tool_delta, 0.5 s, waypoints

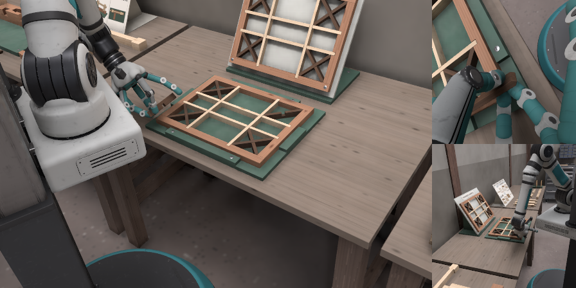R -235 703 1023, 54 73 -42, -58 69 45, 5, tips 0 -11 146, 94 -31 143, 6 8 147, -6 8 146, -89 -29 145. Base. Camera 769, -5 63 77, 100 8 0

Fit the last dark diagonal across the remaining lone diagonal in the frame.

R488499500459500500497t500521486i495501502m488484487r511486488l500500500 B500500500
